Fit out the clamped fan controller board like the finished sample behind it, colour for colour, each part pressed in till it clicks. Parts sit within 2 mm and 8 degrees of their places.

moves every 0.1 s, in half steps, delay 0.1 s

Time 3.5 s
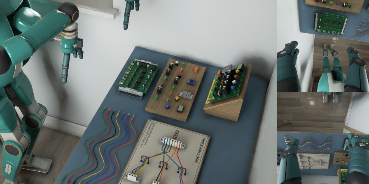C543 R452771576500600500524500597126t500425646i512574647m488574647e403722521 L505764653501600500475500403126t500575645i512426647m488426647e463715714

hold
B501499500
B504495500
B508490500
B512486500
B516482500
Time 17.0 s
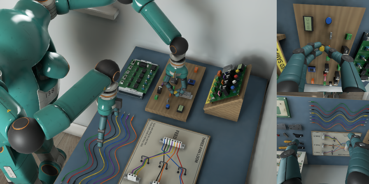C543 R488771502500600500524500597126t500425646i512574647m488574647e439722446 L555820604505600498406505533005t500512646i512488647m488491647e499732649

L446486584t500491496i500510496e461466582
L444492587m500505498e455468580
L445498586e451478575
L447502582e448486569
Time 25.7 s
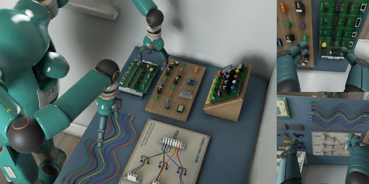C543 R488771502500600500524500597126t500425646i512574647m488574647e439722446 L532815640504600498406504534085t500555645i512452646m488453646e479721681

L505502491t500491499i500513486m500512487
L505504491t500491495i500511489m500511490
L505504491t500491492i500510494m500510495
L506504490t500490488i500510498m500510498
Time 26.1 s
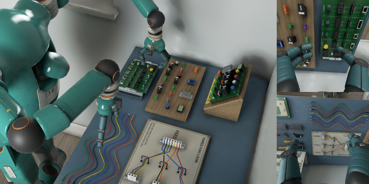C543 R488771502500600500524500597126t500425646i512574647m488574647e439722446 L534816638504600498406504534059t500545644i512469632m488469632e480721680

L509506489t500488488i500512499m500513499
L509506489t500490492i500512500m500512500
L507506488t500492496i500505500m500505500
L508506486t500494499i500505500m500505500
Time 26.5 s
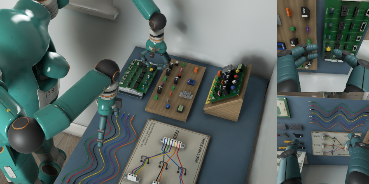C543 R488771502500600500524500597126t500425646i512574647m488574647e439722446 L535817635504600498406504534032t500531631i512481630m488482630e482722678

L508508486t500495500i500503500
L508508486t500490500i500503500
L509508485t500497500i500501500m500501500
L509510485t500496498i500503499m500503499
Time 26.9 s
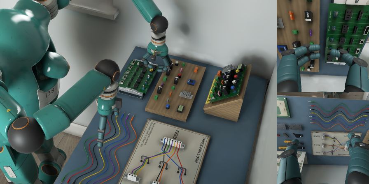C543 R488771502500600500524500597126t500425646i512574647m488574647e439722446 L537818632504600498406504534020t500524630i512486630m488487630e485724675

L509510485t500495500i500501500m500500501
L509510485t500494500m500500501
L511508486t500495501
L510508487t500499499i500501500m500501499
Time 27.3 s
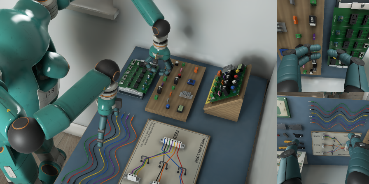C543 R488771502500600500524500597126t500425646i512574647m488574647e439722446 L539820629504600498406504534013t500517629i512487630m488487631e487725672

L508508486t500497498i500503499m500503498
L508510486t500499500i500499500m500500499
L507510488t500499501
L506508490i500498501m500498501
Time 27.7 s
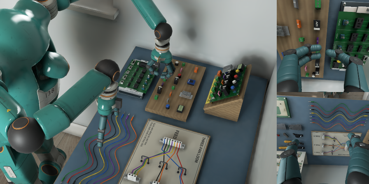C543 R488771502500600500524500597126t500425646i512574647m488574647e439722446 L541822626504600498406504534008t500514628i512489630m488489630e490727669

L505508491
L505508491
L505508491
L504506493
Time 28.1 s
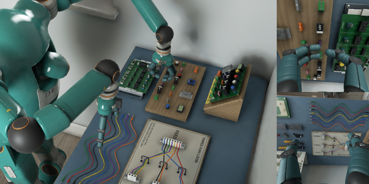C543 R488771502500600500524500597126t500425646i512574647m488574647e439722446 L543824624504600498406504534010t500514630i512487631m488487631e491729667

L504506493
L503506495
L503506495
L503506495
